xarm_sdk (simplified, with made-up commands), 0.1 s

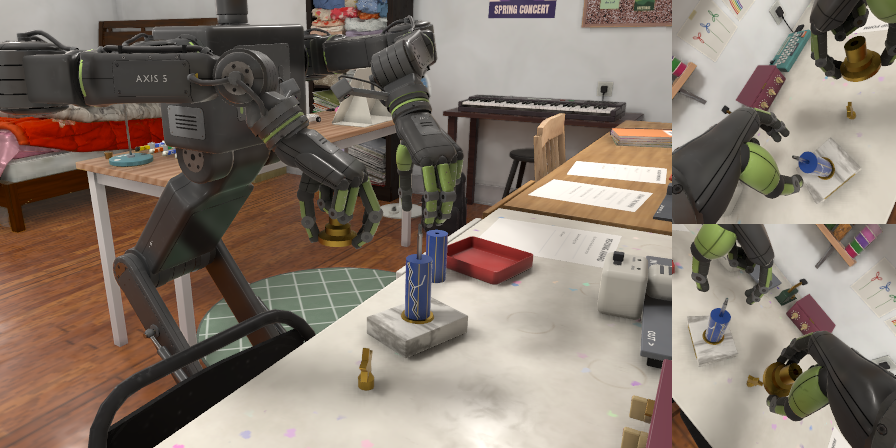R 530 -337 961, 0 1 -100, 93 37 0, 43, tips 15 16 124, 24 75 125, 6 74 125, -10 42 56, -22 42 51. L 558 -174 956, -1 0 -100, -87 50 0, 58, tips 15 -10 124, 24 -83 126, 6 -83 125, -10 -40 66, -22 -39 60. Base. Camera 944 -902 1211, -56 76 -32, 81 59 -2
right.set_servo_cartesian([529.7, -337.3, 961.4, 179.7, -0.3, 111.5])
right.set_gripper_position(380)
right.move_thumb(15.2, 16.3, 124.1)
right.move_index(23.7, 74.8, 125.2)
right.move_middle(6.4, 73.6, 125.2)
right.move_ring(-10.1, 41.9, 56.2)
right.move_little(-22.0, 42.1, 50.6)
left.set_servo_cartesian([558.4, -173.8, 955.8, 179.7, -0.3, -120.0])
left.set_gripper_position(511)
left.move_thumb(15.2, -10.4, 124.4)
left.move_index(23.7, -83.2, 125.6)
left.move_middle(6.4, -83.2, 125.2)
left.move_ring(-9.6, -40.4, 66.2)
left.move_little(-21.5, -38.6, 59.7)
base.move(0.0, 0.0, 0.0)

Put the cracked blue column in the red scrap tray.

right.set_servo_cartesian([529.9, -337.4, 961.3, 179.7, -0.3, 111.5])
right.set_gripper_position(249)
right.move_thumb(16.0, 26.7, 122.6)
right.move_index(23.6, 69.2, 124.7)
right.move_middle(6.3, 67.3, 123.5)
right.move_ring(-10.5, 41.4, 56.9)
right.move_little(-21.7, 42.1, 50.5)
left.set_servo_cartesian([558.6, -174.1, 952.5, 179.8, -0.3, -120.0])
left.set_gripper_position(512)
left.move_thumb(15.3, -10.4, 124.4)
left.move_index(23.7, -83.3, 125.6)
left.move_ring(-9.7, -40.7, 66.3)
left.move_little(-21.4, -38.6, 59.7)
base.move(-0.1, 0.1, 0.0)
